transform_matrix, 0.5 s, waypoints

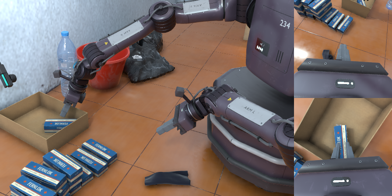R 724 -401 82, 44 -13 -89, -30 -95 -1, 16. L 445 -75 159, 64 -37 -67, -50 -87 0, 0. Camera 814 699 798, -32 -79 -52, -93 35 4
right matrix: 0.846 -0.300 0.442 0.724 -0.271 -0.954 -0.130 -0.401 0.460 -0.010 -0.888 0.082; gripper: 0.016
left matrix: 0.585 -0.495 0.643 0.445 -0.330 -0.869 -0.369 -0.075 0.741 0.004 -0.671 0.159; gripper: 0.000

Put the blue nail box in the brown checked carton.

right matrix: 0.847 -0.300 0.439 0.690 -0.272 -0.954 -0.129 -0.391 0.458 -0.010 -0.889 0.149; gripper: 0.056
left matrix: 0.585 -0.495 0.643 0.445 -0.330 -0.869 -0.369 -0.074 0.741 0.004 -0.671 0.159
